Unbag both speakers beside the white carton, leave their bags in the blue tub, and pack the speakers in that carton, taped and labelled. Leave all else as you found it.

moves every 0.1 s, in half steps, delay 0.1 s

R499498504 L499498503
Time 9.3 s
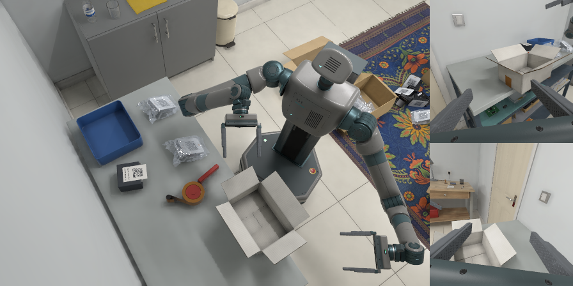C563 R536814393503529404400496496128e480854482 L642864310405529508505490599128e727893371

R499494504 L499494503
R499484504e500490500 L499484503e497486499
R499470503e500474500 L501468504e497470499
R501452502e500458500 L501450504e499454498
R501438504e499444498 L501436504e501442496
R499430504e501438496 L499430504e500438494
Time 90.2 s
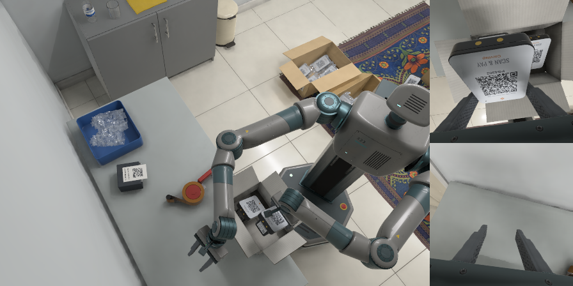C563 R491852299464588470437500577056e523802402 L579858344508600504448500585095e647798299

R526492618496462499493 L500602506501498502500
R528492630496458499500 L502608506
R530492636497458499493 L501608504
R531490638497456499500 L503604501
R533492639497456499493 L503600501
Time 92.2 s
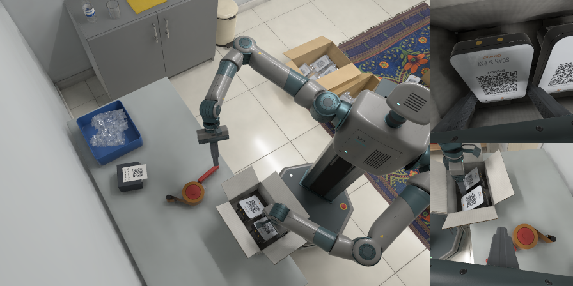C563 R511848400513583446402501478000e541789512 L578905345507600505447500585102e649826304

hold
hold
hold
hold
R511504502500498500500 L503488501
R523510504500494500500 L503476501
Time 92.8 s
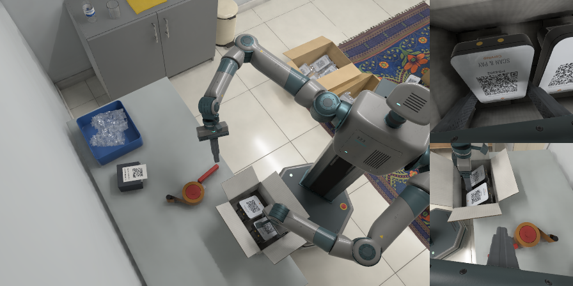C563 R512847403515583447403501475000e543788514 L578905345508600505447500585102e649826304

R543524508500486500500 L503454501
R563538509498480501500 L504432501
R583552512498474501500 L504408501
R599562515496468501500 L503392501
R599562515496468501500 L502380499
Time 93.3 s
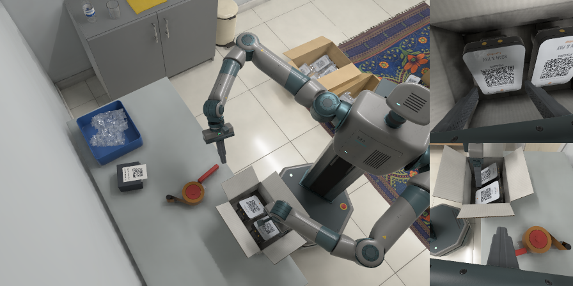C563 R522854405521583448407501464000e544787516 L578894345507600504447500585102e649821302

R590556514497470499500 L503374501
R570542511497478499500 L506374498500500500500
R550528509498484501500 L507376495499500503503
R532514505 L512394487495500508500
R517506505500496500500 L520414478491500516506
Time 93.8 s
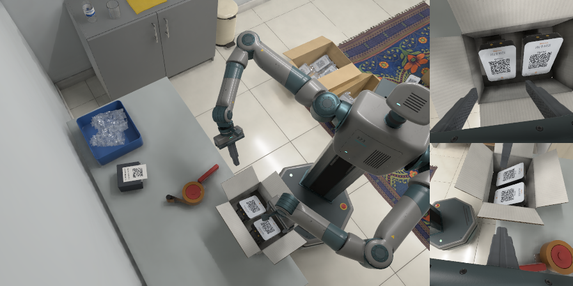C563 R536864407529582451414500449000e546787517 L578869344506600504447500585105e648807299

R509500501 L528446464484500525500
L533470452479500531505
L539486443477500536500
L542494440476500539506
L542498440476500540500
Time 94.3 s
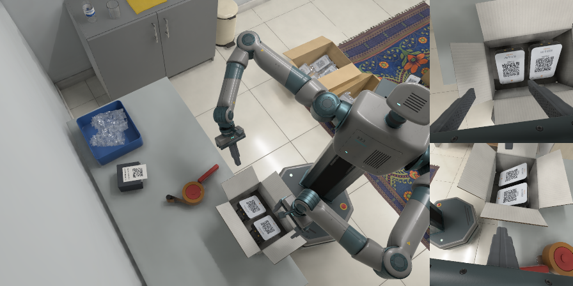C563 R537865407530582451415500448000e546786517 L584861336487599492447500585123e657799290

L543498442476500540504
L540496447478500538500
L536496453480500533500
L528496464484500525500
L519496476489500517500
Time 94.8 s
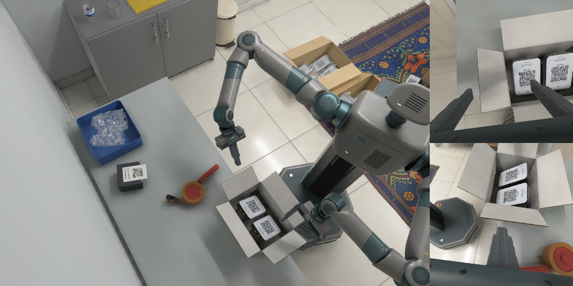C563 R537865407530582451415500448000e546786517 L591860325462590477447499585126e674801280

L512498487
hold
hold
L504498501498500501500
hold
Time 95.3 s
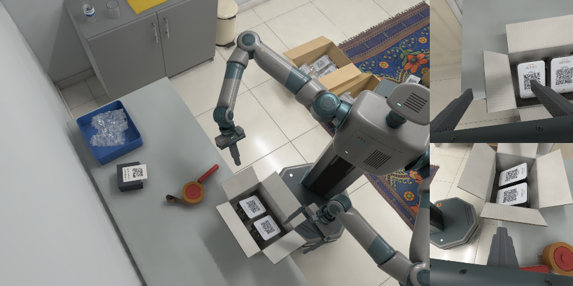C563 R537865407530582451415500448000e546787517 L593860322458587474447500585126e679802278

hold
hold
R505510496 L503506501
R509526490 L501518502
R515550482 L501538504
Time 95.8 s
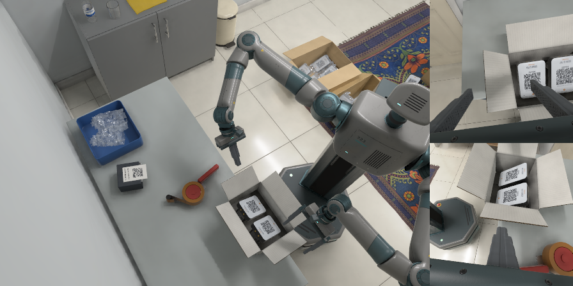C563 R537865407530582451415500448000e546787517 L593861323458587473447500585126e679802278

R520568474 L499554504
R524574468 L500566506
R528562464 L498566507
R530528459 L496552512
R531490457 L492532520
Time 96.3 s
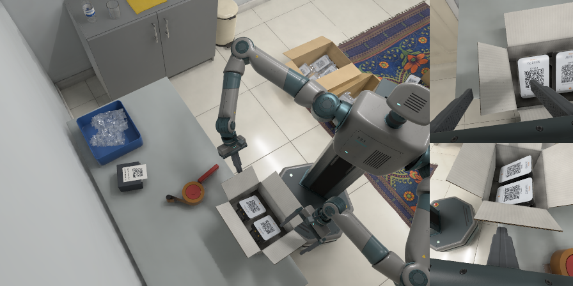C563 R541878401530582451415500448000e540789511 L592872323458587473447500585126e678810279

R532464454 L487500528
R531454457 L481474537
R531458457 L477456542
R529466457 L474452546
R529476457 L470456553e444476527
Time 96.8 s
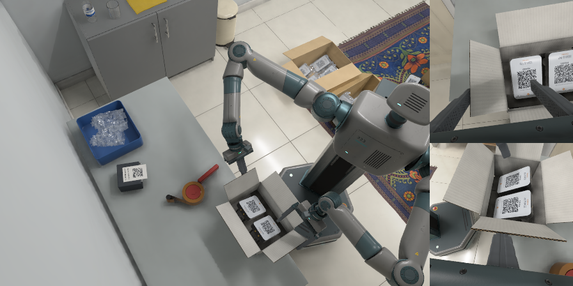C563 R547872392530582451415500448000e536791507 L589870329458587473447501585127e673811282

R531484457 L467462557e440476533
R529492457 L467470561e440482535
R531500457 L467478561e440490539
R529508457 L468488558e445496537
R530514459 L470496553
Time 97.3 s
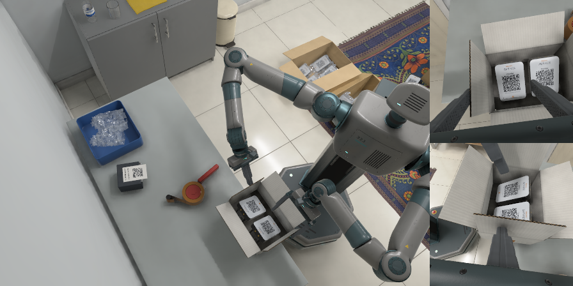C563 R552871384530582451415500448000e532794500 L582864340458587473447501585127e661807288

R527520463 L474502546
R524526468 L478506540
R522528473 L481510537
R518528479 L483514534
R514524484 L484518531
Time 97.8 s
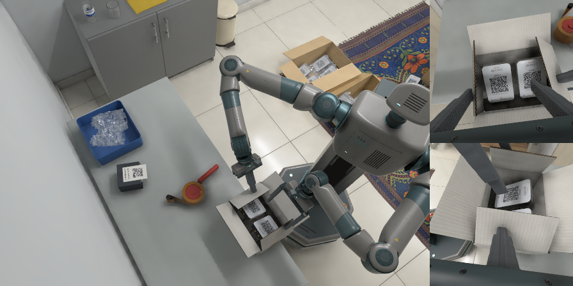C563 R556875377530582451415500448000e528798493 L576865349458587473447501585127e652807295

R511520490 L484522531
R508516493 L485524529
L486528526
L489530523
L490534521
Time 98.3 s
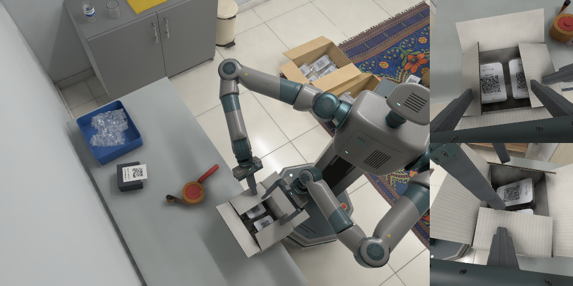C563 R557878376530582451415500448000e526800490 L573870354458587473447501585127e647811300

R506502498 L494536517
R504500501 L495538515
R500486506 L497536510
R491468516 L498532507
R470444522 L499522504
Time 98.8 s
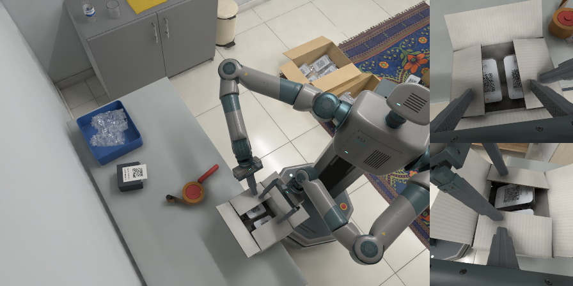C563 R557878376530582451415500448000e526800490 L571877357458586473447501585126e646815303

R449428523 L501516504
R422422507
R401424485
R391438459
R389454436
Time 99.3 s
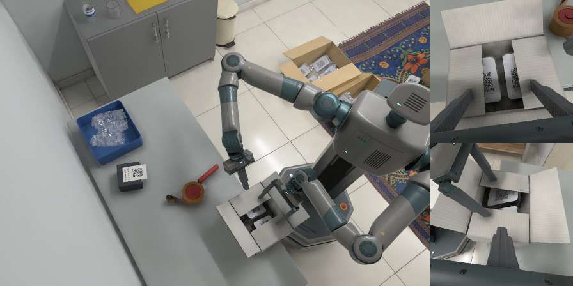C563 R543864377530582451415500448000e529796495 L571879357457586473447501585126e646817304

R393472417e458518409 L503502501
R397484403e455516393
R400494396e458516383
R402498393
R407504396
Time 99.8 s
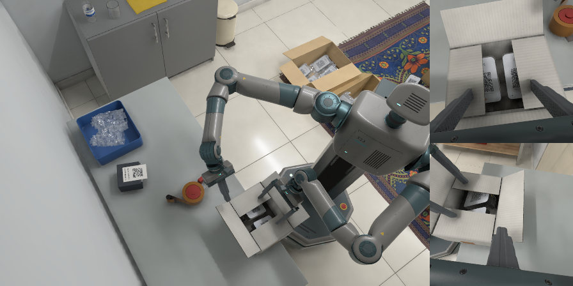C563 R522860360531582451415501447000e522799479 L571880357458586473447501585126e646818304

R416514405
R441542432
R466566459
R490576484
R501566497
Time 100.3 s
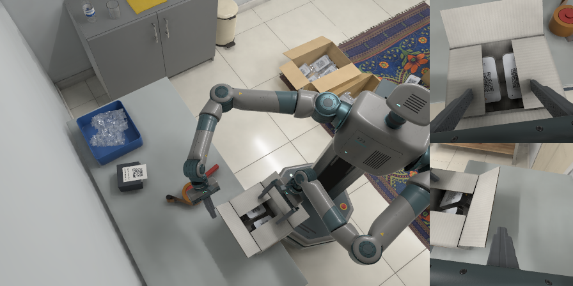C563 R508867345531582452415501447000e517804459 L571880357458587473447500585126e645817304

R505542502
hold
hold
hold
hold
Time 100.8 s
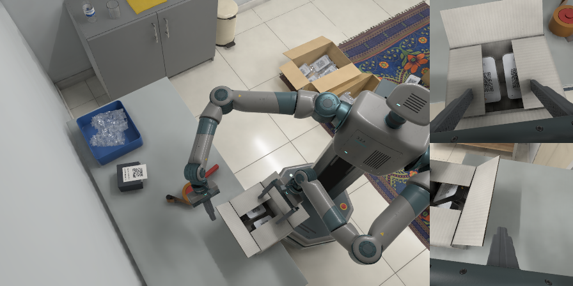C563 R508874345530582451415500448000e517807458 L571880357458586473447500585126e645818304

R508506504
R513514508
R524514513
R530506517
R535486521
R539468524
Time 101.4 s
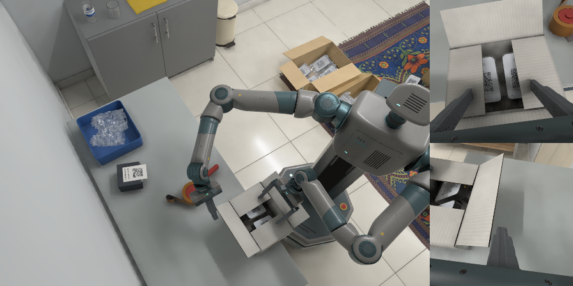C563 R512876347530582451415500448000e517807460 L571880357458586473447500585126e645818304

R544456527
R551456528
R554460531
R559466534
R560472536
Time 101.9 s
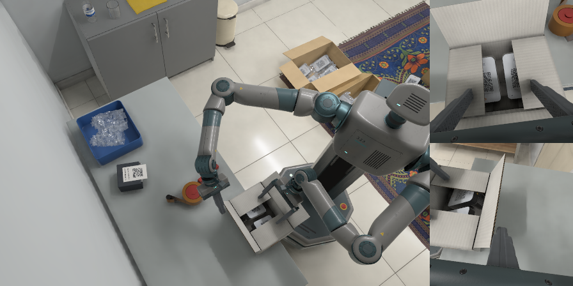C563 R520868352530582451415500448000e519804467 L571880357458587473447500585127e645818304

R560480536
R557488533
R551496530
R546502526
R540508524
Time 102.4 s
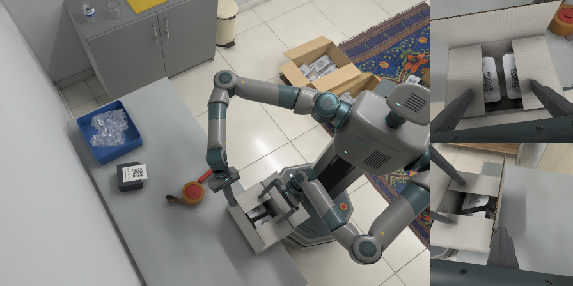C563 R530866359530582451415500448000e521802475 L571880357458587473447500585127e646818304

R538512522
R538520522
R535524521
R532528518 L504498499
R530534517 L510488503
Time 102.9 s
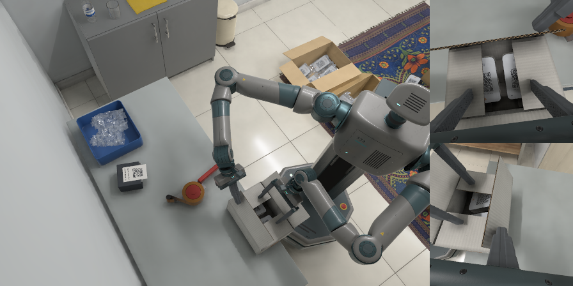C563 R537869363529582451415499448000e522802480 L571880357458587473447500585127e646818304

R526538514 L518472508
R522542513 L534444517
R516542509 L546418526e492456496
R511538507 L562408537501504497500e490448497
R508530504 L575416547504508492484e489434498
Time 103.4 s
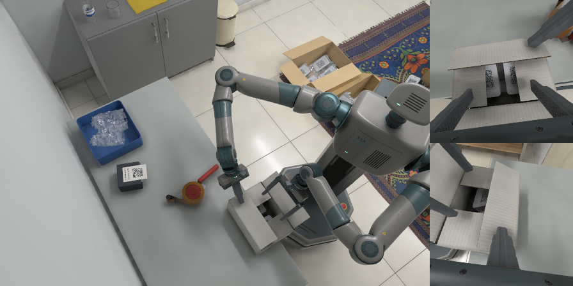C563 R541875365530582451415500448000e523803482 L576871360457586474447500585126e645814303

R505520502 L592440560507516485500e491440499
L604466571509522478486e489426500
L613486578511528472500e492446501
L616500579512530470494e492470503
L599520568513528472500
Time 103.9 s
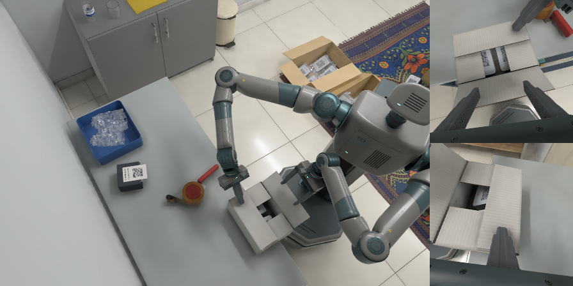C563 R541878365530582451415500448000e523803481 L594862373464592483459501591090e643802303

L576542551511522477500
L540560528507514485500
L508562505
L483536489501504497500
L469500479499502503500
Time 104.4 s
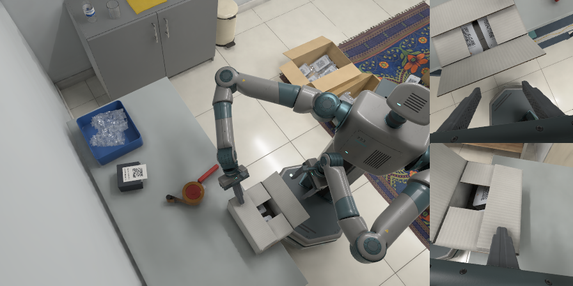C563 R541878365530582451415500448000e523803481 L605871380475596492470500595090e643806304

L461472474497500510500
L456458471496500512500
L450458469495500517500
L447462466495500517500
L445470465495500517500
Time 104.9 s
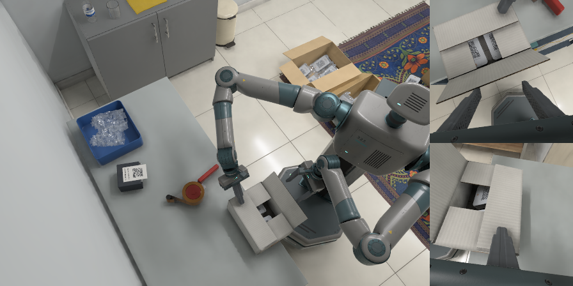C563 R541878365530582451415500448000e523803481 L596866375469594490470500595090e645803302

L444478463495500517500
L445488465494502519500
L445496465494502519500e511498490
Re498498494 L447506464495502521500e513504489
L447514466495500521500
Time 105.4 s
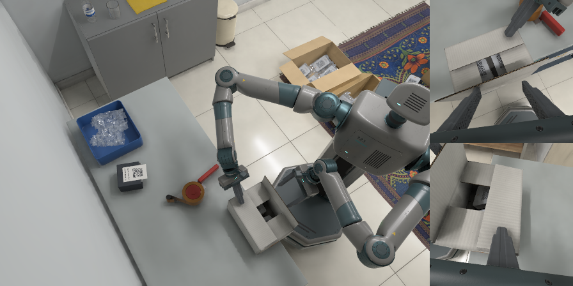C563 R541878365530582451415500448000e523803481 L585863368458590487470500595090e647801299

L450524467495500521500
L453530470493500522500
L458536473492500520500
L464540477495500521500
L472542481494500519500
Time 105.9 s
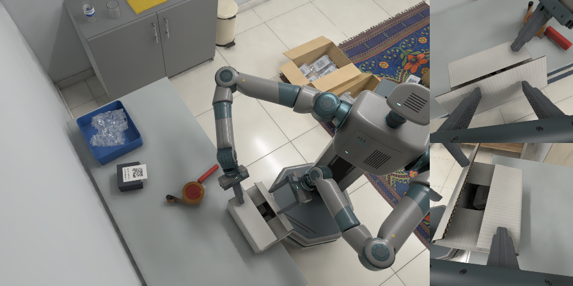C563 R541878365530582451415500448000e523803481 L575868362446582483470500595090e649805298

L477542485494500519500
L480538486496500518500
L477534485497500516500
L469522479498500513500
L459512475499500509500e504508499
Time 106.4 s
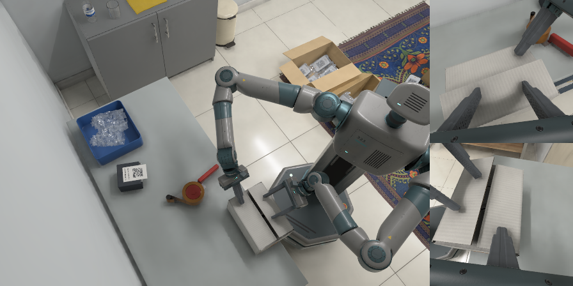C563 R541878365530582451415500448000e523803481 L570875359436574480470501595090e651813298

L452502473498500507500e501498497
L449498472500500506500e499492498
L455496476500502506500e501494497
L465496481e503498497
hold
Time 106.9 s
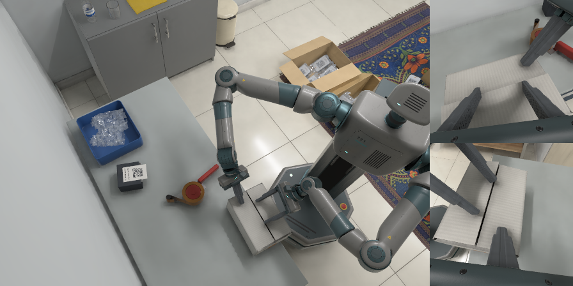C563 R541878365530582451415500448000e523803481 L561876354433571478470500595090e651814298

hold
hold
L499500498
hold
hold
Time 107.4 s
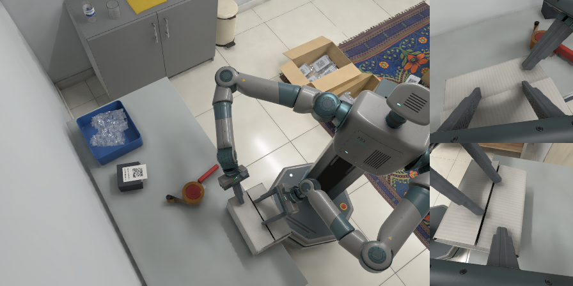C563 R541878365530582451415500448000e523803481 L559875353432571480471499596090e652813297

hold
L500500500498504501500
L497502499498508501500
L495506498498510501500
L494510496500510500500
L497514497500508500500
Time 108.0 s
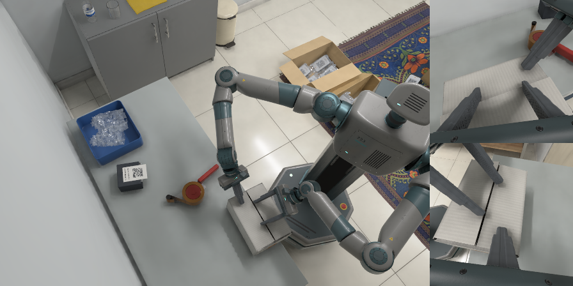C563 R541878365530582451415500448000e523803481 L558876353431570482475500597090e652813296

R503502501 L499516498
R501496504 L502516499
R498488507 L504512499
R493474515500502500500 L504510499
R487462522500506500510
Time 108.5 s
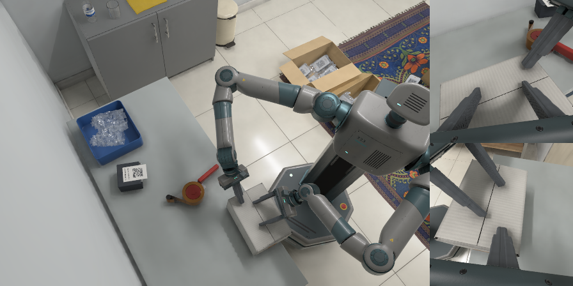C563 R541878366530582451415500448000e523803482 L558878352430570485478499597091e654815295

R476458534498516501500
R466458542496528501515
R454470549494544502500
R443482555492558501517
R437492561492568501500
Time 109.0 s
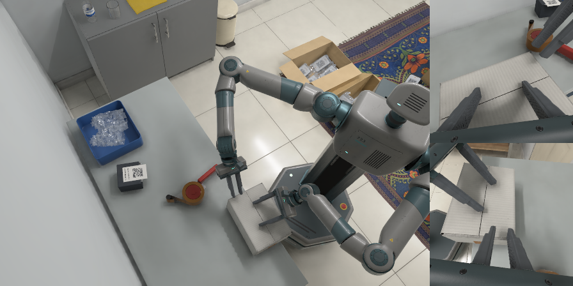C563 R534871373521581445407499463040e527798491 L558878352430570484478500597091e654815295

R434498564490572502516
R432498565490574502500
R432500565488574502509
R432510570490574502500e541484553 Le497502503
R432520571488574502503
